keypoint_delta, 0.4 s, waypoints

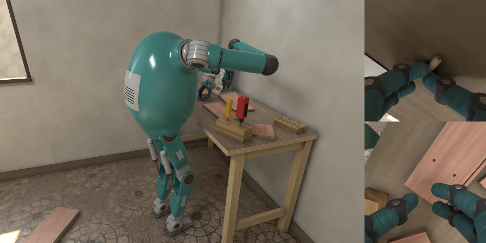R 264 355 1326, -14 99 -1, 54 9 84, 14, tips 0 -16 145, 12 15 146, -12 15 147. L 156 547 1656, -40 91 -10, 77 27 -58, 0, tips 0 6 142, 12 -4 144, -12 -18 147. Base. Camera 1325, 0 41 91, 100 -1 0

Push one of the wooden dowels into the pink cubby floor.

R500500500498499496502500504t500500500i500501500m500501500 L500501500533511474466488525t500539503i500504487m500486484 B500500500
